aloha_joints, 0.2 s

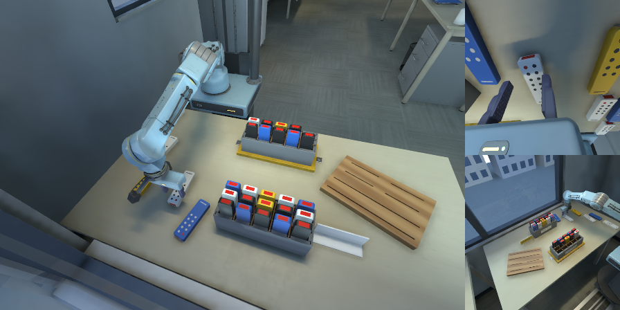R joints -24 65 -37 52 -119 -84 16, 739 118 55, 1 2 -100, 1 -100 -2, 51. Torso joints 467. Base. Camera 999 465 624, -61 -26 -75, -33 94 -5
[-0.411, 1.138, -0.654, 0.916, -2.075, -1.469, 0.285, 0.70, 0.467, 0.000, 0.000, 0.000]

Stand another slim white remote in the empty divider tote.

[-0.398, 1.162, -0.653, 0.871, -2.077, -1.500, 0.314, 0.70, 0.467, 0.000, 0.000, 0.000]
